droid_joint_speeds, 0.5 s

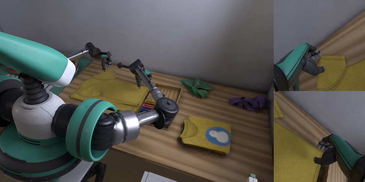R joints 73 35 -69 86 43 -70 50, 633 -132 883, 0 0 -100, 100 1 0, 36, tips 15 21 124, 21 72 126, 4 73 125, -13 73 121, -27 75 109. L joints 78 23 -67 58 47 -61 35, 717 146 886, 0 -1 -100, -100 1 0, 35, tips 15 -21 124, 21 -72 125, 4 -72 125, -12 -73 122, -27 -75 109. Torso joints 238. Base. Camera -298 -504 1680, 70 30 -65, 37 -93 -3

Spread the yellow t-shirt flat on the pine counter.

[-0.04, 0.01, -0.01, -0.02, -0.02, 0.05, 0.00, 0.63, 0.000, 0.000, 0.000, 0.000, 0.000, 0.000, 0.000, 0.000, 0.000, 0.000, 0.000, 0.000, 0.000, 0.000, 0.000, -0.03, -0.04, -0.01, -0.07, -0.02, 0.06, -0.01, 0.63, 0.000, 0.000, 0.000, 0.000, 0.000, 0.000, 0.000, 0.000, 0.000, 0.000, 0.000, 0.000, 0.000, 0.000, 0.000, 0.000, 0.000, 0.000, 0.000]
